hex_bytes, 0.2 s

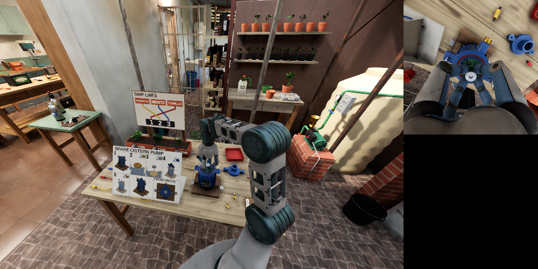R 33 584 525, 0 100 0, 90 0 -44, 22, tips 0 -21 158, 22 0 158, 0 20 158, -21 0 158. Base. Camera 784, 0 58 81, 100 0 0

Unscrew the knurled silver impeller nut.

7FF7FB7FA8028015E2F5F80086D7D57638007C780076D7BD8608007C9800800800
